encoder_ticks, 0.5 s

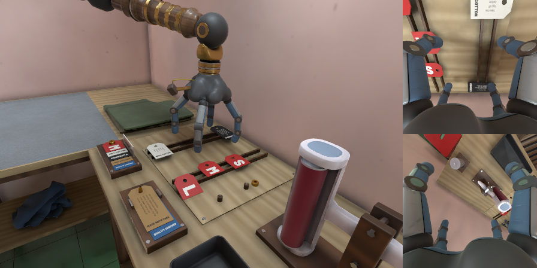R joints 67 90 -81 105 92 -98 -53, 645 -424 317, 0 0 -100, 0 100 0, 195, tips 0 -110 179, 109 0 179, 0 109 179, -109 0 179. L joints 41 78 -105 105 76 -79 26, 620 133 55, -4 -1 -100, -75 66 2, 162, tips 0 91 179, 90 0 179, 0 -90 179, -90 0 179. Torso joints 361. Camera 304 -397 365, 44 77 -45, 87 -48 3
2814,3072,1122,3238,3096,930,1450,195,0,-110,179,109,0,179,0,109,179,-109,0,179,2512,2934,852,3246,2913,1148,2347,162,0,91,179,90,0,179,0,-90,179,-90,0,179,361

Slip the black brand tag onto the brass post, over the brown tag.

2814,3073,1123,3238,3096,929,1449,195,0,-110,179,109,0,179,0,109,179,-109,0,179,2515,2937,867,3143,2970,1134,2233,163,0,92,178,92,0,178,0,-92,179,-92,0,179,361
